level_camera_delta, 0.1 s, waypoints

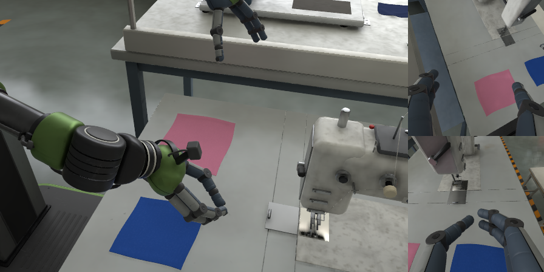R 24 519 434, 73 67 -13, -17 0 -98, 7, tips 0 -12 145, 12 11 146, -12 11 146. L 84 395 800, 36 86 -37, -66 -5 -75, 126, tips 0 75 145, 12 -74 147, -12 -74 147. Camera 611, 0 64 77, 100 -1 0

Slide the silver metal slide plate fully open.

R500501499500500500501t500500500i500501500m500501500 L500537499
